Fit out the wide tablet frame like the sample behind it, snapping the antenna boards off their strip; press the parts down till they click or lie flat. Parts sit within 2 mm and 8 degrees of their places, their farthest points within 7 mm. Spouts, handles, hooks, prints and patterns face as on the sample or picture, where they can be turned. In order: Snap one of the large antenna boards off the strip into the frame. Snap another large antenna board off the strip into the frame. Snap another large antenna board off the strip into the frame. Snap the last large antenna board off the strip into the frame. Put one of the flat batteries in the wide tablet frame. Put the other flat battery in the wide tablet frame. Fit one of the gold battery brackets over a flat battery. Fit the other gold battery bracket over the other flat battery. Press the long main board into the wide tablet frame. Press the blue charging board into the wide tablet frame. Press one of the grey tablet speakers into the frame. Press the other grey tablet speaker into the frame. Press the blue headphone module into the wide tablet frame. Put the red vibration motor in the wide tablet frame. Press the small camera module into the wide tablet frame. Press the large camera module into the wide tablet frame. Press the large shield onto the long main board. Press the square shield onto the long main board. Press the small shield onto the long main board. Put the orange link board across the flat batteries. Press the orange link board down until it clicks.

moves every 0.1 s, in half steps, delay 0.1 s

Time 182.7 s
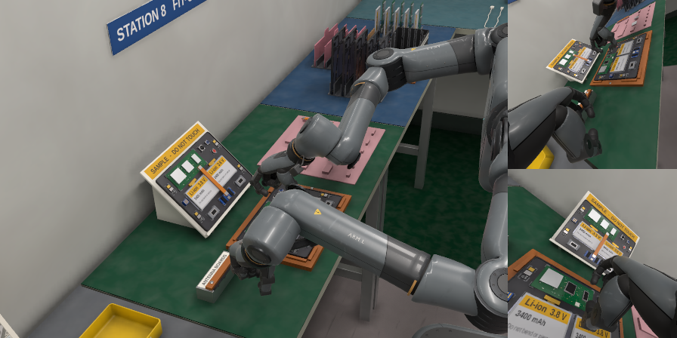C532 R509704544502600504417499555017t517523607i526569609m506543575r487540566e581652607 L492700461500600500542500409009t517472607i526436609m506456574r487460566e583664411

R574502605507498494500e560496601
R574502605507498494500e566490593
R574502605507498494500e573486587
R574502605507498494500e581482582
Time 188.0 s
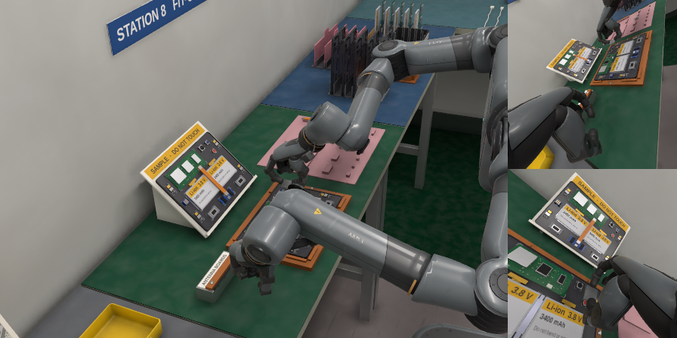C532 R511704550504600504417501555010t517527608i525563609m506544564r486542557e584652612 L492700461500600500542500409009t517472607i526436609m506456574r487460566e583664411

R442512419495500506500e470504414
R455522438495502506500e483508431
R473528466
R489528491
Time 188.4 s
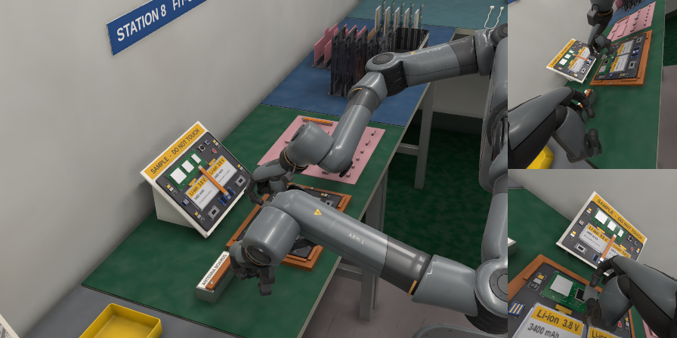C532 R500708533501600501417500556010t517527608i525563609m506544564r486542557e577652593 L492700461500600500542500409009t517472607i526436609m506456574r487460566e583664411

R497518503
R501506503
hold
hold
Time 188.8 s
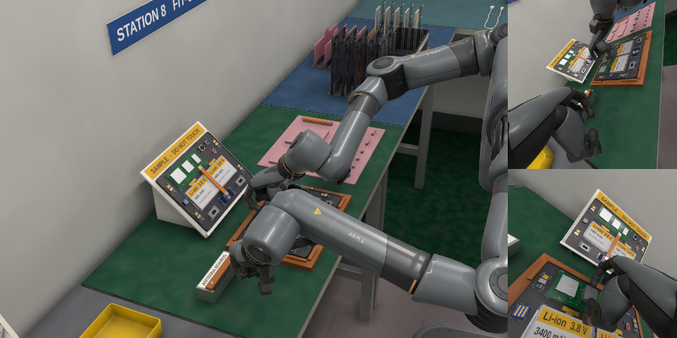C532 R499711533500600500417500556010t517527608i525563609m506544564r486542557e577654590 L492700461500600500542500409009t517472607i526436609m506456574r487460566e583664411

R499504502t500507497i499492497
R499510502t501511495i499489495
R499512502i499488494
R500510500t502512495i499487494
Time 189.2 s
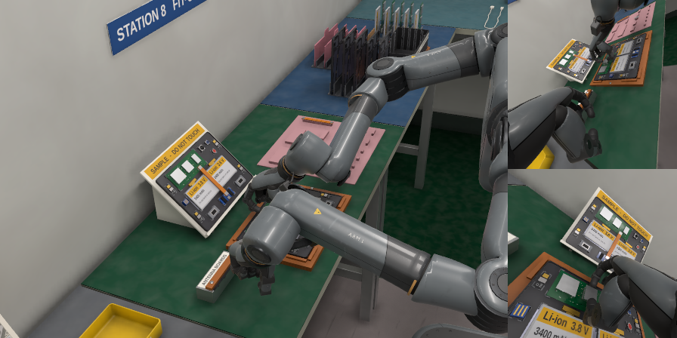C532 R499713533500600500417500556010t517527608i525563609m506544564r486542557e577655590 L492700461500600500542500409009t517472607i526436609m506456574r487460566e583664411

R500506500r500501500
R500506500500502500500
R502514501
R504522500
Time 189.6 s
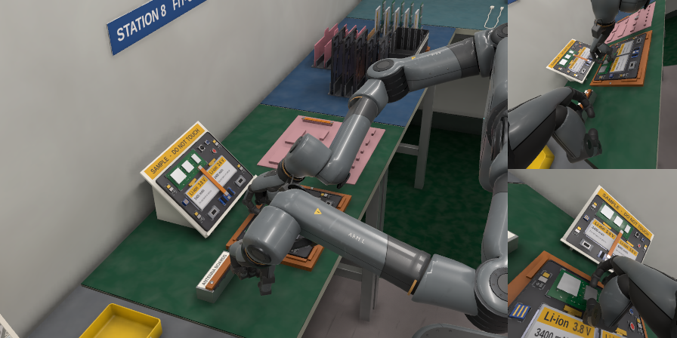C532 R499713533500600500418500557010t517527608i525563609m506544564r486543557e577655590 L492700461500600500542500409009t517472607i526436609m506456574r487460566e583664411

R504534500
R506542501
R505542502
hold
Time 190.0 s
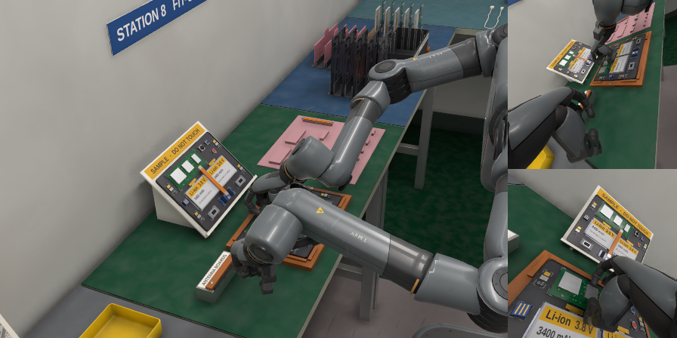C532 R499715533498600500418498557010t517528606i526565608m506544564r486543557e577656590 L493699461500600500542500409009t517472607i526436609m506456574r487460566e583664411

hold
hold
R501522503t502510498i499486495
R499508502t501507499i499490497
R499500502t501502499i500496499
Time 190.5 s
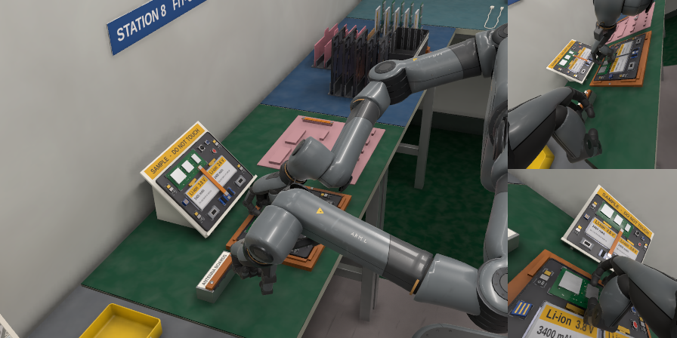C532 R499715533498600500418499557010t517528606i526565608m506544564r486543557e577657590 L493699461500600500542500409009t517472607i526436609m506456574r487460566e583664411

R499496502t500500499i500501499e497490501
R499494502t500499499i500502499
Rt500498500
Rt500499499
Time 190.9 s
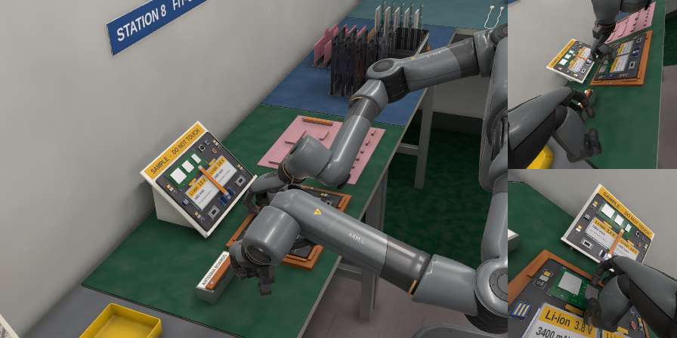C532 R499714533500600500418500557011t516527606i526566608m506544564r486543557e577655590 L492700461500600500542500409009t517472607i526436609m506456574r487460566e583664411

R500496500t500499500i500501500m500500502r500499501
R500482500t500499501i500501501m500500506r500499505
R505466504t501499502i500501501m500498507
R522458529m500499507r500499505
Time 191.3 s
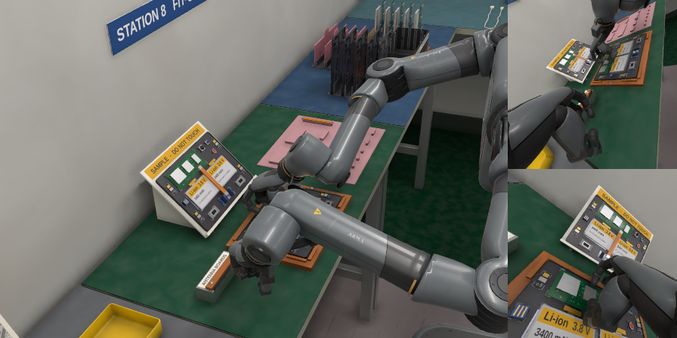C532 R499712533500600500418500557013t516526606i526567608m506544566r487542558e577654590 L492700461500600500542500409009t517472607i526436609m506456574r487460566e583664411

R541458560t501499501m500500505r500499505
R556472584m500501504e535492603
R564490597r500499504e548494609
R568500603e560500606
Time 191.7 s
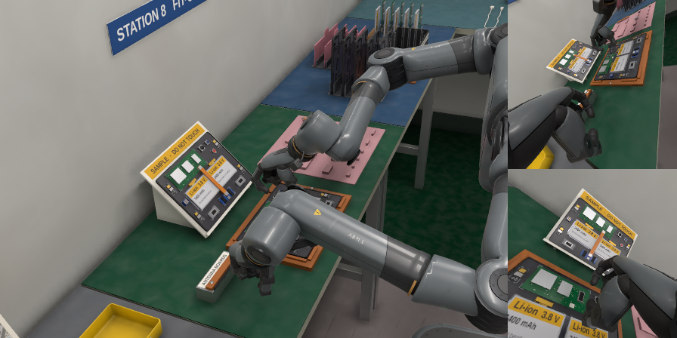C532 R508704547499600500418499557014t517525608i526567609m506544574r487541565e584652611 L492700461500600500542500409009t517472607i526436609m506456574r487460566e583664411

R569502601e568498598
R571502602e578496594
R572502604e587488589
R570500604e595482582
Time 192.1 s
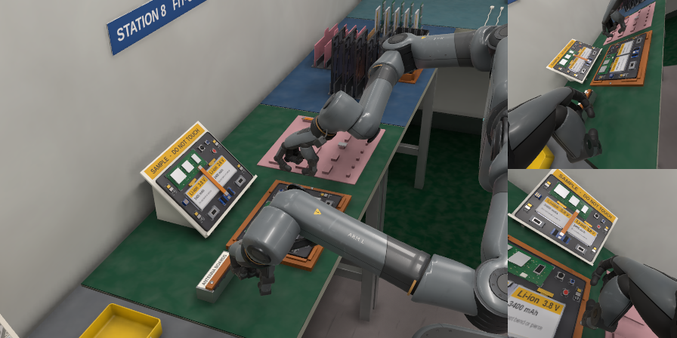C532 R521704567499600500418499557014t517525608i526567609m506544574r487540567e595652627 L492700461500600500542500409009t517472607i526436609m506456574r487460566e583664411

R570500604e603476574
R569502601e606468563
R567502600e611462552
R567500600e617454541
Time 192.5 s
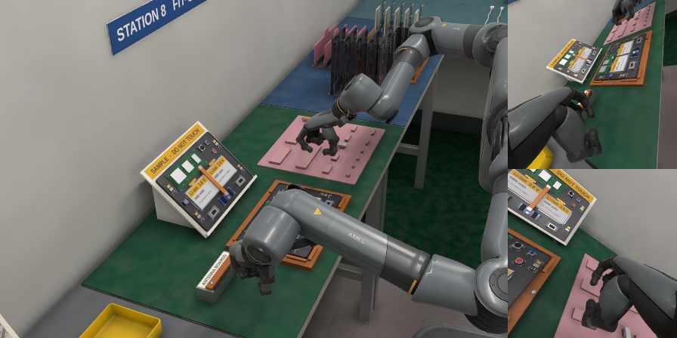C532 R538704592499600500418499557014t517525608i526567609m506544574r487540567e624644646 L492700461500600500542500409009t517472607i526436609m506456574r487460566e583664411

R566502597e614444529
R559506588501498498500
R551510573
R532518547500500500500
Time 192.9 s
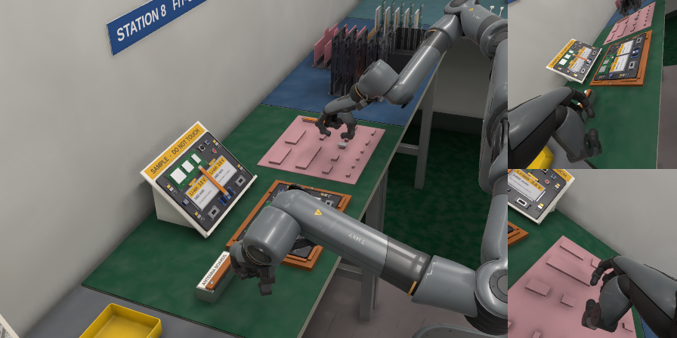C532 R552705612500600500417500556014t517525608i526567609m506544574r487540567e647633650 L492700461500600500542500409009t517472607i526436609m506456574r487460566e583665411

R517524525
R506518511
hold
hold
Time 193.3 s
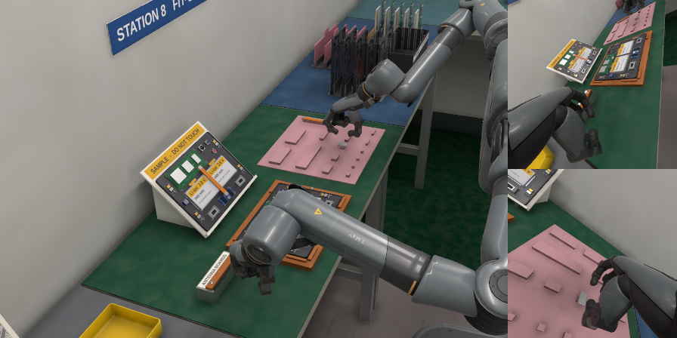C532 R555708617500600500417500556014t517525608i526567609m506544574r487540567e650632650 L492700461500600500542500409009t517472607i526436609m506456574r487460566e583665411

hold
R500510500
R498522499
R498526499
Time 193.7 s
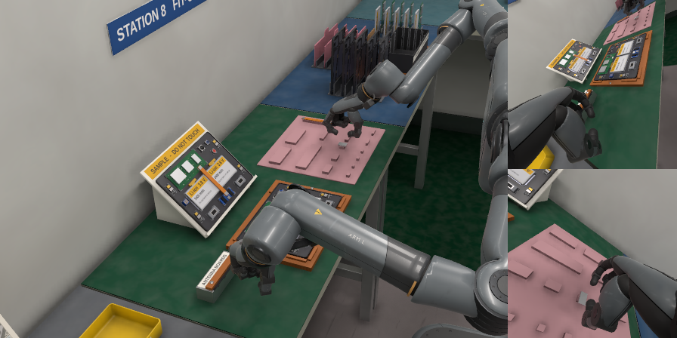C532 R555709617500600500417500556014t517525608i526567609m506544574r487540567e649633650 L492700461500600500542500409009t517472607i526436609m506456574r487460566e583665411

R501524498
R500520500
R500514500
R500510500
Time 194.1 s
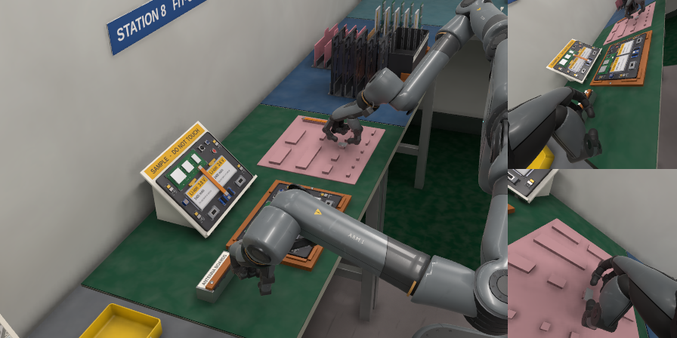C532 R555714617500600500417500556014t517525608i526567609m506544574r487540567e648636650 L492700461500600500542500409009t517472607i526436609m506456574r487460566e583665411

R500506500
hold
R502502501
Rt500503500i500497500
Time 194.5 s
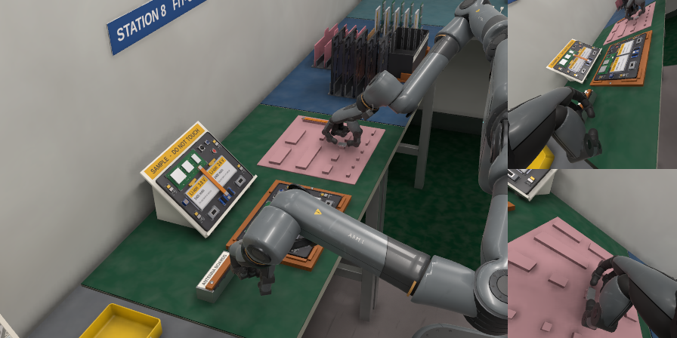C532 R555716617500600500417500556014t517525608i526567609m506544574r487540567e648637650 L492700461500600500542500409009t517472607i526436609m506456574r487460566e583665411

Rt500505500i500495500
hold
Ri500495500
Rt500498500i500499500
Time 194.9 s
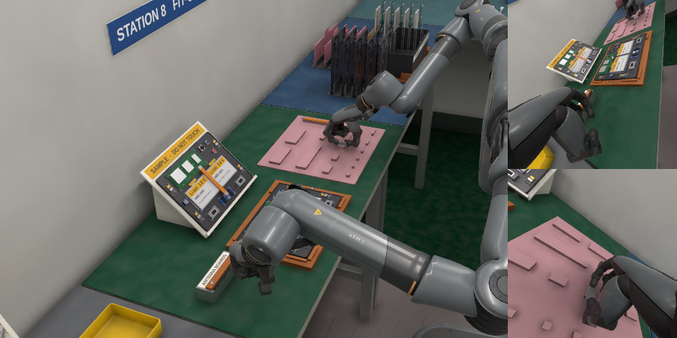C532 R555716617500600500417500556009t517528608i525563609m506544574r487540567e648637650 L492700461500600500542500409009t517472607i526436609m506456574r487460566e583665411

R500500500t500500499i500497499m500500499r500500499
Rt501502498i500497498m500500497r500500497
Rt501504499i500496498
Ri500495498m500500497r500500497
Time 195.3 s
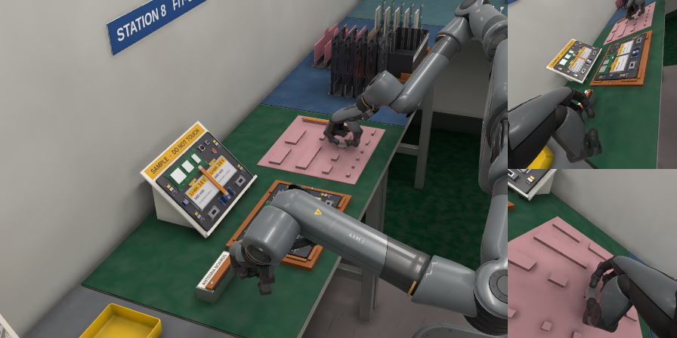C532 R555716617500600500417500556009t517528607i525562609m506544573r487540565e648637650 L492700461500600500542500409009t517472607i526436609m506456574r487460566e583665411

Rt500505499m500500497r500500497
Rt500506498i499494497m500500497r500500497
R500498500i499493497m500500497r500500497
R500480500
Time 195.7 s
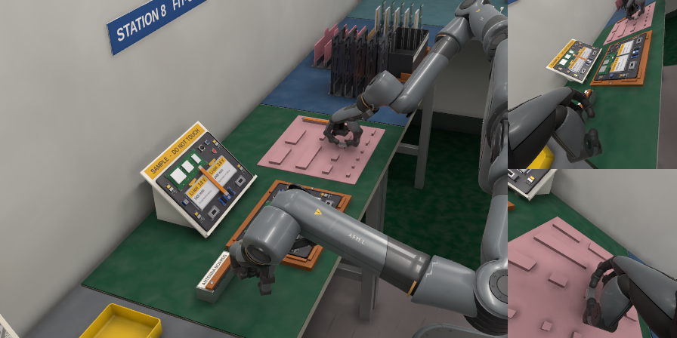C532 R555716617500600500417500556009t517528608i525562609m506544569r487540561e648637650 L492700461500600500542500409009t517472607i526436609m506456574r487460566e583665411

R496462494t501507497m500500497r500500497
R478450466
R457446439
R440464414m500500497r500501498e405534492
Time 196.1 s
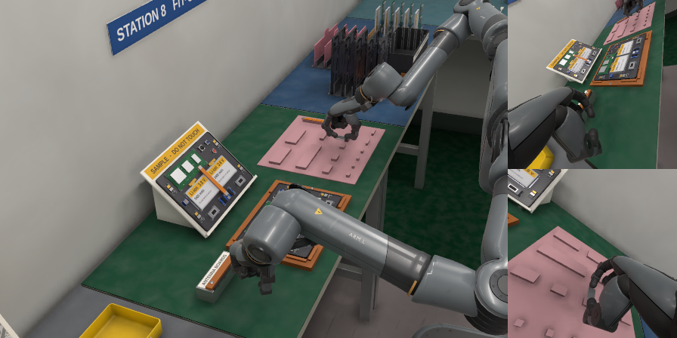C532 R552707612499600500418500557009t517528608i525562609m506544566r487540558e646636650 L492699461500600500542500409009t517472607i526436609m506456574r487460566e583665411

R429486400e378548478
R424496391e371554464
R425500392m500501499r500502499e374546448
R427500393e382536436
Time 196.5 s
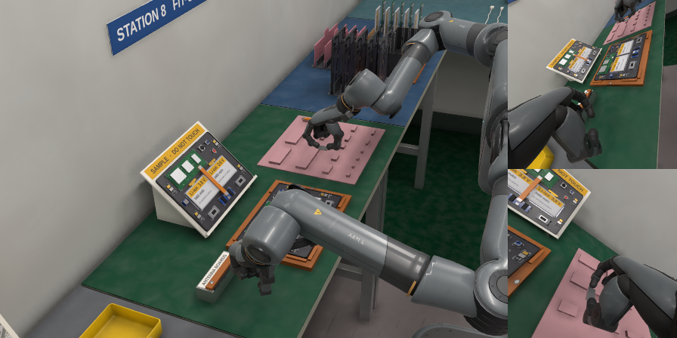C532 R536704591500600500417500556009t517528608i525562609m506544563r487541557e622645646 L492700461500600500542500409009t517472607i526436609m506456574r487460566e583665411

R425498392e389530424
R427500393e401522418
R427500393e409516409
R427500393e419510402
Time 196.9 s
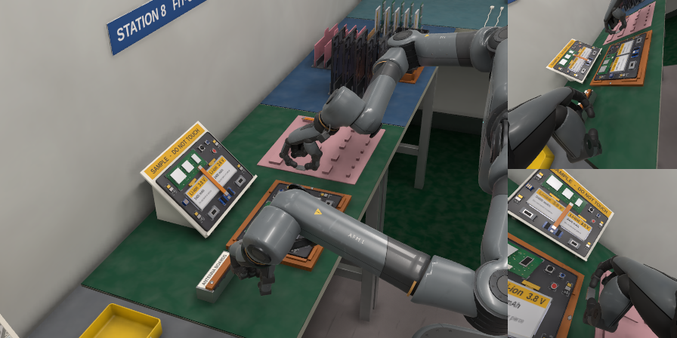C532 R520704567501600501417500556009t517528608i525562609m506545563r486543556e597652630 L492700461500600500542500409009t517472607i526436609m506456574r487460566e583665411

R428502396e429502398
R439512411e447502408
R449520427e463508420
R469530457e481510450
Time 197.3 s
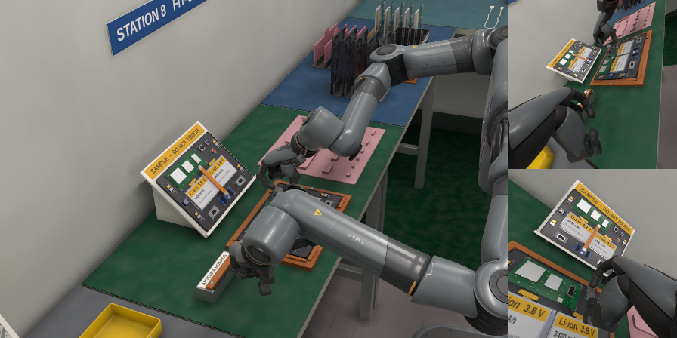C532 R506706546501600501418500557009t517528608i525562609m506545563r486543556e582653608 L492700461500600500542500409009t517472607i526436609m506456574r487460566e583664411

R489532486
R498520499
hold
hold
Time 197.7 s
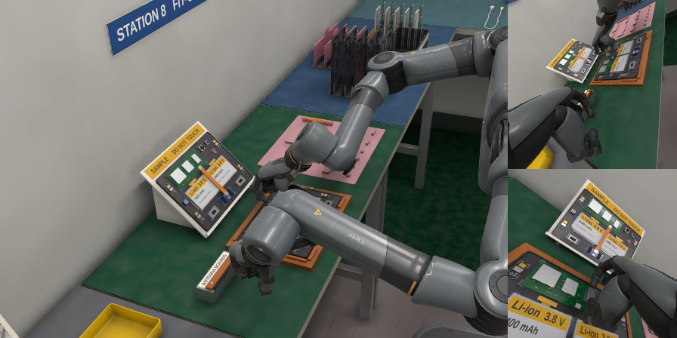C532 R503711542500600501417500556009t517528608i525562609m506545563r486543556e579655601 L492700461500600500542500409009t517472607i526436609m506456574r487460566e583665411

hold
R499504502500502500500t501508497i499492496
R499508502t502512495i499488494m500500501r500500501
R499510502500502500500t502513495
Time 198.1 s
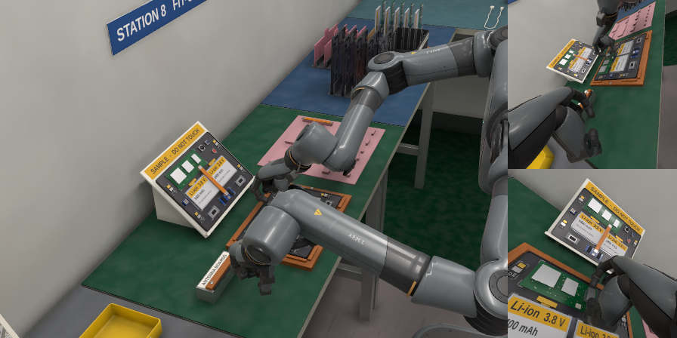C532 R503712542500600500418500557009t517528608i525562609m506545563r486543556e579655601 L492700461500600500542500409009t517472607i526436609m506456574r487460566e583665411

R499510502500502500500i499487493
R500508500500502500500t502514494
R500506500500502500500
R500512500500502500500
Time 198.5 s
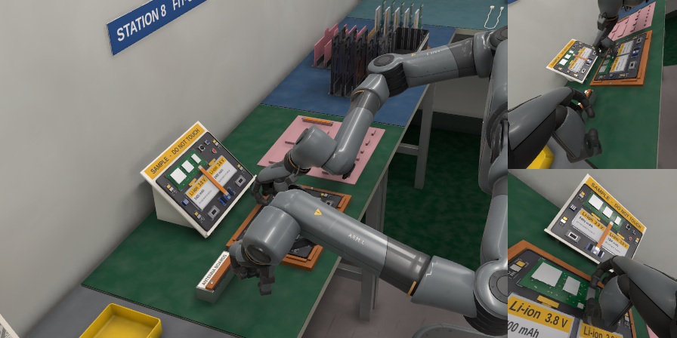C532 R503713542500600500419500558009t517528608i525562609m506545564r486543557e579656600 L492700461500600500542500409009t517472607i526436609m506456574r487460566e583665411

R502522501
R504532502
R504540502
R504540502
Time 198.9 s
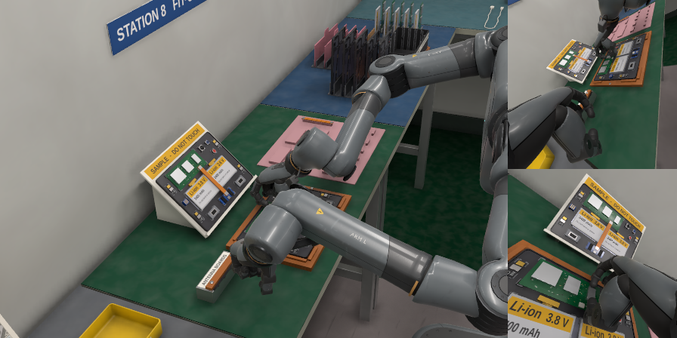C532 R503714542498600500419499559009t517528607i525563609m506545564r486543557e580657599 L493699461500600500542500409009t517472607i526436609m506456574r487460566e583665411

hold
hold
R501522503t502511498i499487496m500500499r500500499
R499510502t501508498i499491497
R499502502t501503499i500497499m500500499r500500499
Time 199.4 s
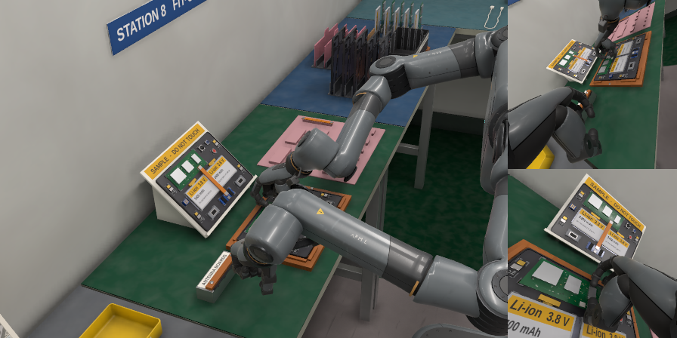C532 R503714542499600500419499559009t517529606i525563608m506545564r486543557e580657600 L493699461500600500542500409009t517472607i526436609m506456574r487460566e583665411

R499498502t500500499i500501499m500500501r500500501
R499496502t500499499i500502499m500500501r500500501
hold
hold
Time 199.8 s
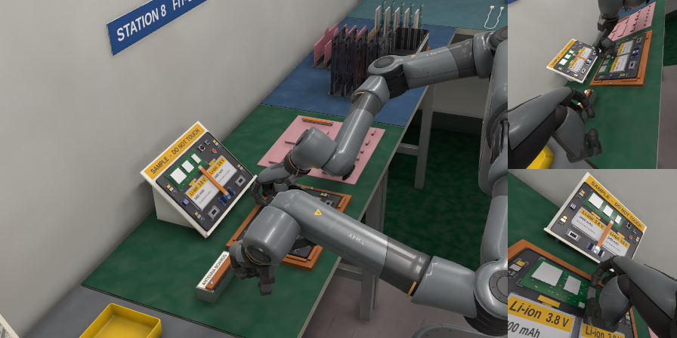C532 R503714542500600500419500559010t517528606i525563608m506545564r486543557e579657600 L492700461500600500542500409009t517472607i526436609m506456574r487460566e583665411

R500494500t501499501i500498501m500499511r500497510
R500480500t501500501i500500501e498484505
R503466508500498500500t501503501i500498500m500499507r500498506
R513458539500486500500t501506499i500496498m500500498r500501498
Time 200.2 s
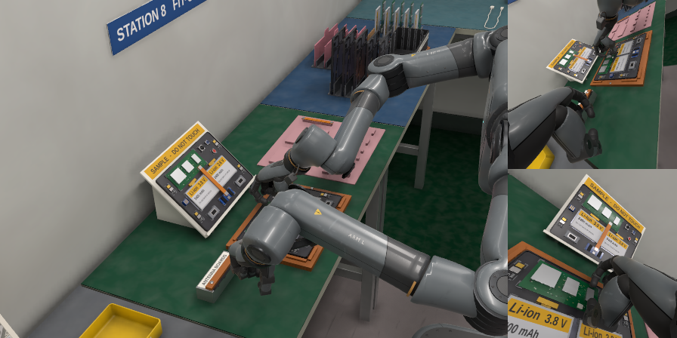C532 R503712542500600500419500559010t517527607i525563609m506544572r487540564e579656600 L492700461500600500542500409009t517472607i526436609m506456574r487460566e583665411

R525460572500474500500t500504500i500498500m500500501r500500501
R534474601500464500500t499500500r500500502e561478617
R539490614498456499500t500501500i500498500m500500501r500500501e581476622
R541498619499452497500t500498501i500501501m500500501r500500501e599472617
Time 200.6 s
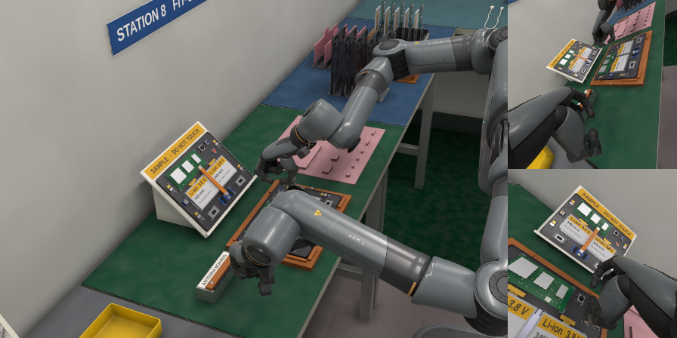C532 R507704556499600501410499543005t518531607i525561608m506544574r487540566e587651618 L492700461500600500542500409009t517472607i526436609m506456574r487460566e583665411

R540500621501452498500t500501500i500498500e606470600
R540500616500452500500t500500501i500501501e606466580
R539500618500452500500e605458564
R539500618501454498500e601452549
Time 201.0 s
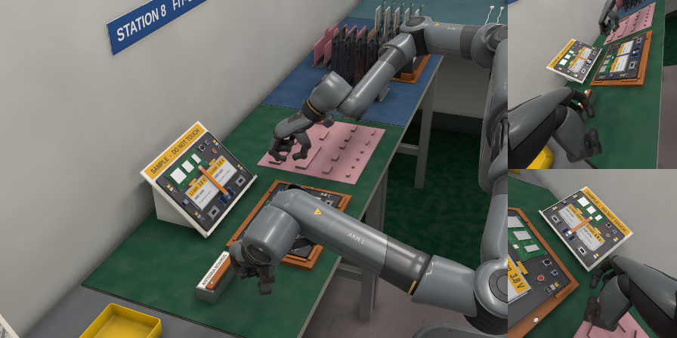C532 R516704582500600500400500508005t517531607i525560609m506543574r487540567e610645640 L492700461500600500542500409009t517472607i526436609m506456574r487460566e583664411

R539500618499454497500e585444536
R538500616499454497500
R535498612500454500500
R534498610500456500500
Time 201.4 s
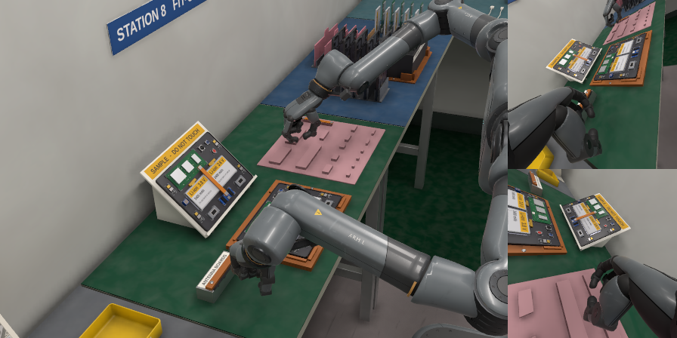C532 R525704608500600500404500473005t517531608i525561609m506543575r487540567e629633648 L492700461500600500542500409009t517472607i526436609m506456574r487460566e583665411

R536500610501456498500
R537502609501454498500
R540502612501452498500
R538504602499454497500
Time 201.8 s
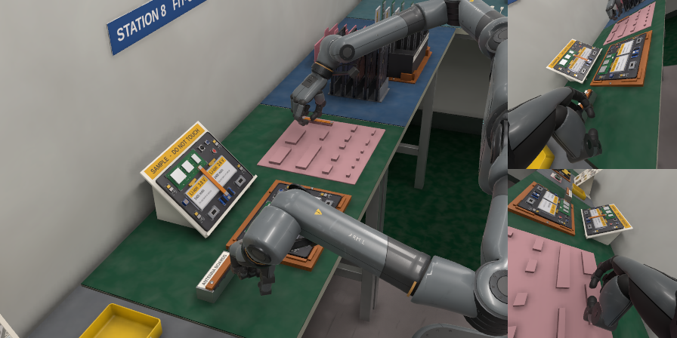C532 R532704633500600501418500443005t517531608i525561609m506543575r487540567e636630650 L492700461500600500542500409009t517472607i526436609m506456574r487460566e583665411

R534510592498458499500
R524520568498470499500
R512528536501486498500
R504524515
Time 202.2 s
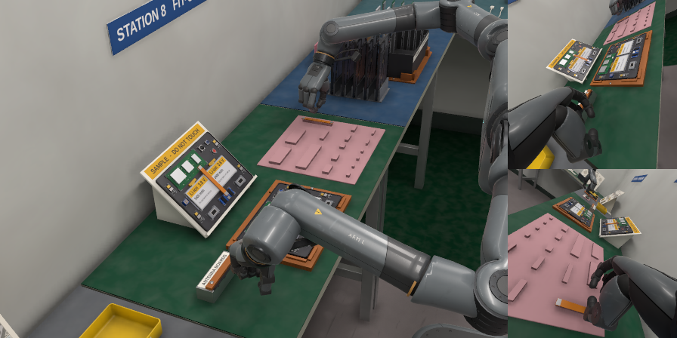C532 R539706653499600499438499422005t517531608i525561609m506543575r487540567e633635649 L492700461500600500542500409009t517472607i526436609m506456574r487460566e583665411

R502510505503498499500
hold
hold
R500502500 Le502492501
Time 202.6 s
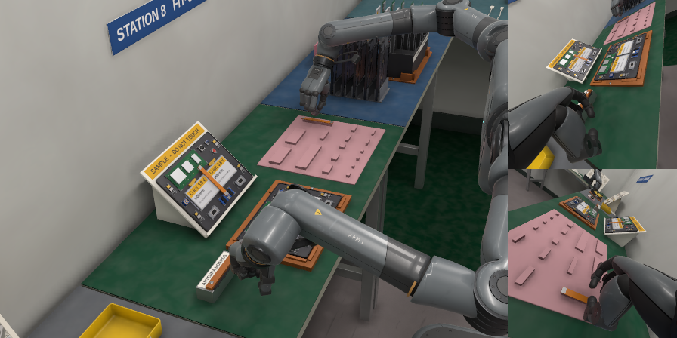C532 R540709655500600500440500420005t517531608i525561609m506544575r487540567e632637649 L492700461500600500542500409009t517472607i526436609m506456574r487460566e583665411

R498510499
R498520499
R500526500
R500522500
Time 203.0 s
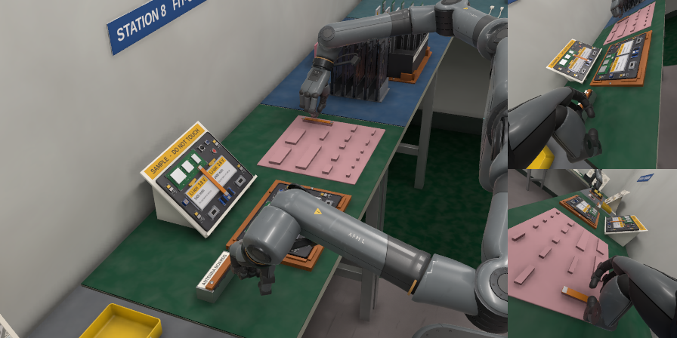C532 R540712655500600500440500420005t517531608i525561609m506544575r487540567e631638649 L492700461500600500542500409009t517472607i526436609m506456574r487460566e583664411

R500520500
R500516500
R500510500
R500504500
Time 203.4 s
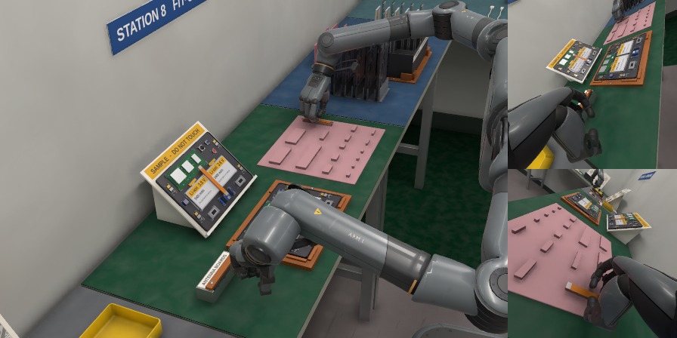C532 R540716655500600500440500420005t517531608i525561609m506544575r487540567e630640649 L492700461500600500542500409009t517472607i526436609m506456574r487460566e583664411

R500502500
Rt500503500i500497500
Rt500505500i500495500
Rt500505500
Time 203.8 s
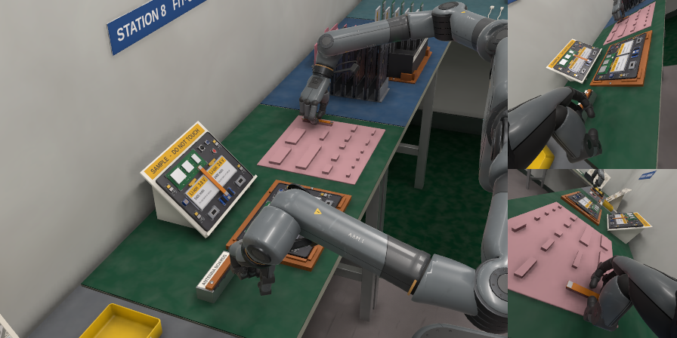C532 R540716655500600500440500420004t517532608i525561609m506544575r487540567e630640648 L492700461500600500542500409009t517472607i526436609m506456574r487460566e583664411

Rt500504500i500495500
Rt500499500i500499500
Rt500501498i500497498r500500499
Rt501504497i500495497m500500497r500500497
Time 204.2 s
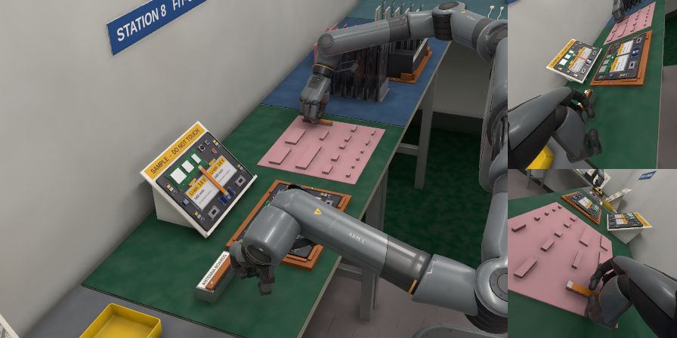C532 R539716655500600500440500420000t517535609i525557610m506544575r487540567e630640649 L492700461500600500542500409009t517472607i526436609m506456574r487460566e583664411

Rt501506497i500495497
Rm500500497r500500497
Rt501507497i500494497m500500497r500500497
Rm500500497r500500497
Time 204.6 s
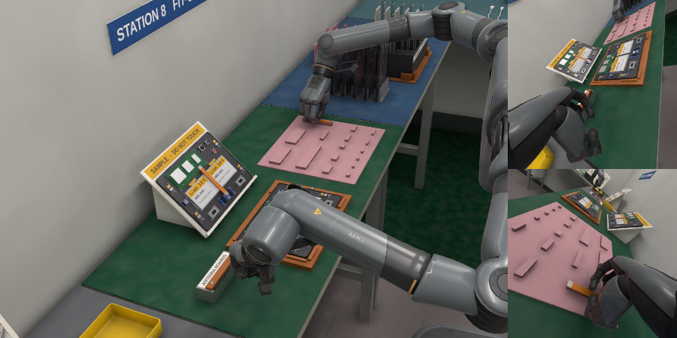C532 R540716655500600500440500420000t517534608i525556609m506544572r487540564e630640649 L492700461500600500542500409009t517472607i526436609m506456574r487460566e583664411

Rm500500497r500500497
Rm500500497r500500497
R500496500t501508497i499492496m500500497
R501482498t502512494i499489493m500500497r500501498
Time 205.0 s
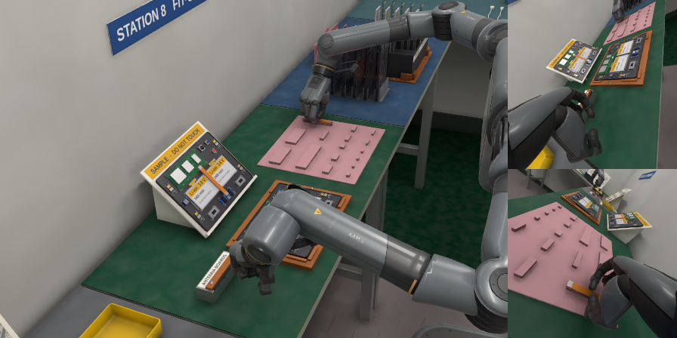C532 R539716655500600500440500420000t517534608i525556609m506544568r487540560e630640649 L492700461500600500542500409009t517472607i526436609m506456574r487460566e583664411

R501464494t502513494i499488493m500500497r500501498
R494448469m500501498
R488442440m500501498r500501499
R483458411e506470501
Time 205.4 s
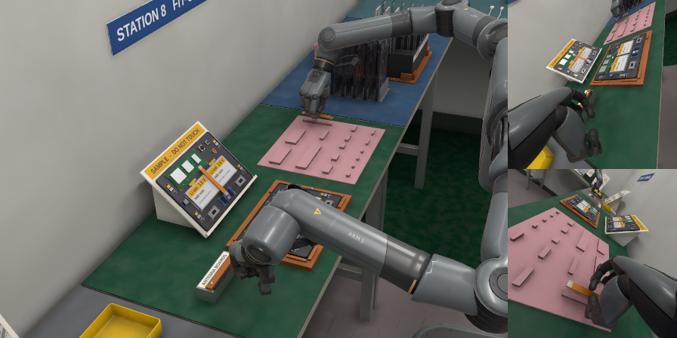C532 R539709652500600500440500420000t517534608i525556610m506544565r487541557e632637649 L492700461500600500542500409009t517472607i526436609m506456574r487460566e583664411

R478480387498498499500
R476496377
R476500377
R477500380e472498494
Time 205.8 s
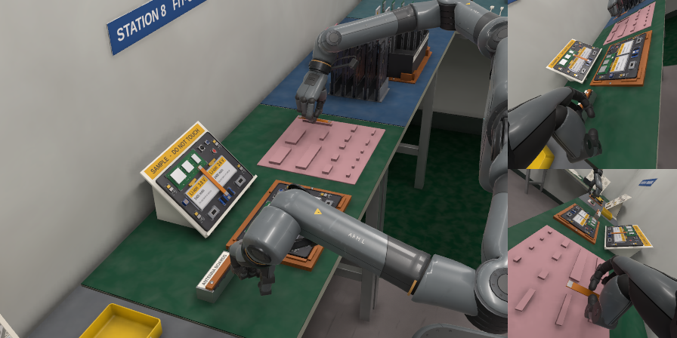C532 R535704629500600500441500420000t517534608i525556610m506545563r487542557e632633649 L492700461500600500542500409009t517472607i526436609m506456574r487460566e583664411

R476500377e467500492
R477500380e460504491
R478500378e453504488
R476500377
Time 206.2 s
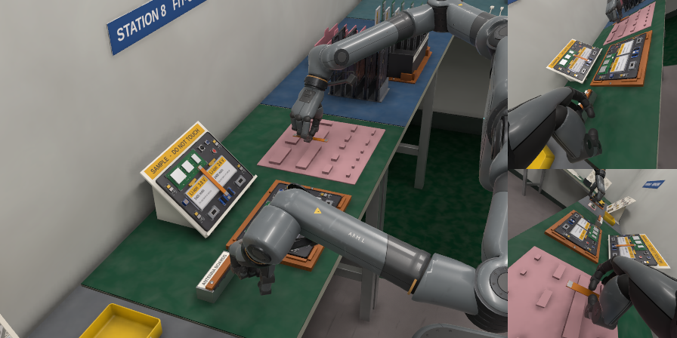C532 R530704602501600500441500420000t517534608i525556610m506545563r487542557e624633647 L492699461500600500542500409009t517472607i526436609m506456574r487460566e583663411

R475500379
R478500378
R478498378e433510464
R476500377e428510455
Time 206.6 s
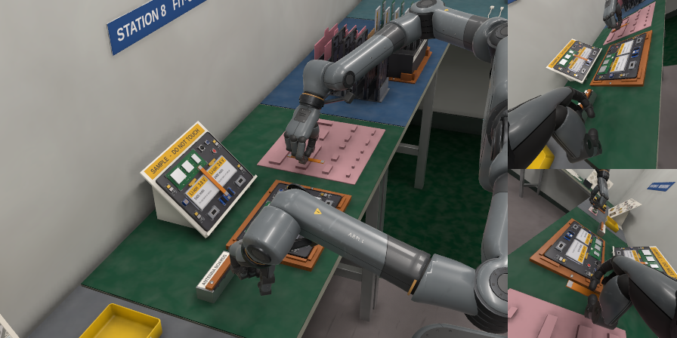C532 R524704572501600500441500419000t517534608i525556610m506545563r487542557e607636640 L492700461500600500542500409009t517472607i526436609m506456574r487460566e583664411

R475500379e431516449
R477500380e433514444
R479504385
R481512400
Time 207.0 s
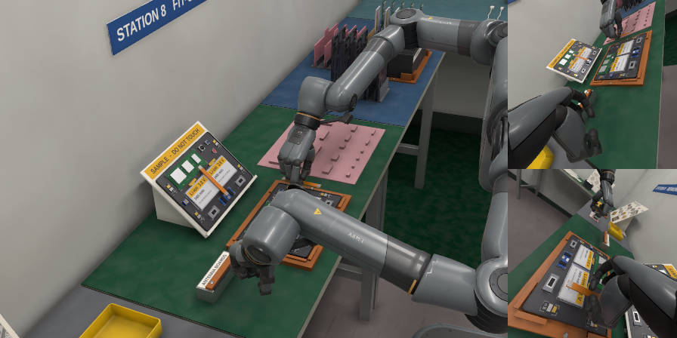C532 R519704548501600500441500419000t517534608i525556610m506545563r487542557e595638630 L492700461500600500542500409009t517472607i526436609m506456574r487460566e583664411

R485522421
R490528454
R497530483
R500518500499502502500
